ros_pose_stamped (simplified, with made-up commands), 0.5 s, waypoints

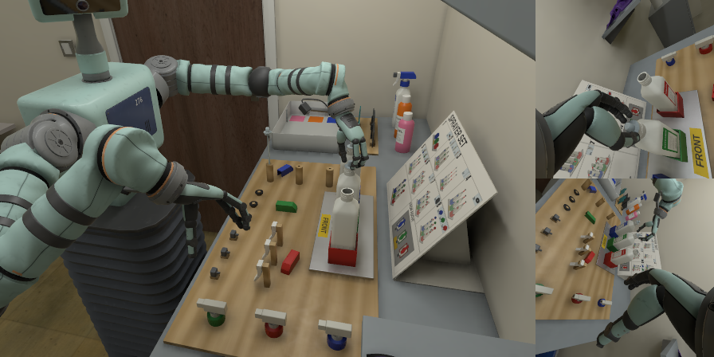R 430 -322 271, 28 -20 -94, 57 82 0, 81, tips 13 -10 103, 20 89 104, 6 90 105. L 622 45 227, 1 0 -100, -71 71 -1, 25, tips 12 -20 104, 20 -58 105, 5 -58 105. Base. Camera 635 -724 647, -24 82 -52, 97 24 -5
right_pose: {position: {x: 0.4297, y: -0.3219, z: 0.2705}, orientation: {x: 0.296, y: 0.939, z: -0.055, w: 0.165}}
right_gripper: {position: 0.0806}
right_thumb: {thumb_x: 0.0127, thumb_y: -0.0104, thumb_z: 0.1033}
right_index: {index_x: 0.0198, index_y: 0.0889, index_z: 0.1043}
right_middle: {middle_x: 0.0055, middle_y: 0.0896, middle_z: 0.1053}
left_pose: {position: {x: 0.6222, y: 0.0455, z: 0.2266}, orientation: {x: -0.384, y: 0.923, z: -0.003, w: 0.006}}
left_gripper: {position: 0.0249}
left_thumb: {thumb_x: 0.0121, thumb_y: -0.0202, thumb_z: 0.1041}
left_index: {index_x: 0.0204, index_y: -0.0576, index_z: 0.1051}
left_middle: {middle_x: 0.0053, middle_y: -0.0579, middle_z: 0.1049}
base: {forward: 0.0000, left: 0.0000, turn_left: 0.000}

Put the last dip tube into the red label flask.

right_pose: {position: {x: 0.4297, y: -0.3216, z: 0.2706}, orientation: {x: 0.296, y: 0.939, z: -0.055, w: 0.165}}
right_thumb: {thumb_x: 0.0126, thumb_y: -0.0103, thumb_z: 0.1033}
right_index: {index_x: 0.0198, index_y: 0.0890, index_z: 0.1043}
left_pose: {position: {x: 0.6152, y: 0.0517, z: 0.2395}, orientation: {x: -0.384, y: 0.923, z: -0.001, w: 0.009}}
left_gripper: {position: 0.0252}
left_thumb: {thumb_x: 0.0122, thumb_y: -0.0203, thumb_z: 0.1042}
left_index: {index_x: 0.0197, index_y: -0.0582, index_z: 0.1051}
left_middle: {middle_x: 0.0052, middle_y: -0.0581, middle_z: 0.1049}
base: {forward: 0.0003, left: -0.0007, turn_left: -0.001}
